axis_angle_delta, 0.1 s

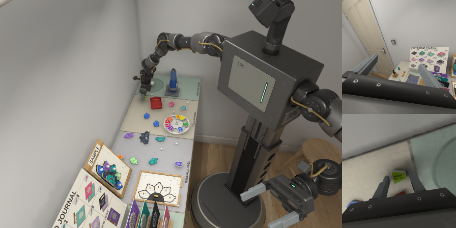R 236 -777 27, 12 -13 -98, -73 -68 0, 52. L 533 392 589, 96 -22 -15, -27 -86 -44, 110. Base. Camera 881 507 1199, -41 -60 -69, -82 57 0

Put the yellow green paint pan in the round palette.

right position: 0.0 0.0 -0.3; rotation: -0.92 0.02 -0.39 0.1
left position: 0.0 0.0 0.0
base: 0.0 0.0 0.0
